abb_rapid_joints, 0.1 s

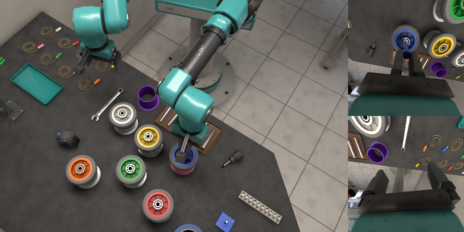R joints -8 36 90 -23 60 21, 671 -250 216, 0 0 -100, 0 -100 0, 94. L joints -16 68 36 -21 72 7, 862 86 184, 17 -4 -98, -23 -97 0, 17. Camera 1170 122 1032, -41 -10 -91, -26 97 1
T_ROB_R: MoveAbsJ [-8.2,35.8,89.6,-23.1,59.8,20.9], vmax, fine, tool0;
T_ROB_R: g_MoveTo 94.0;
T_ROB_L: MoveAbsJ [-16.0,68.0,36.2,-20.7,72.1,6.5], vmax, fine, tool0;
T_ROB_L: g_MoveTo 16.9;

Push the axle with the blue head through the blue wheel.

T_ROB_L: MoveAbsJ [-16.0,67.9,36.5,-20.7,71.8,6.6], vmax, fine, tool0;
T_ROB_L: g_MoveTo 9.5;
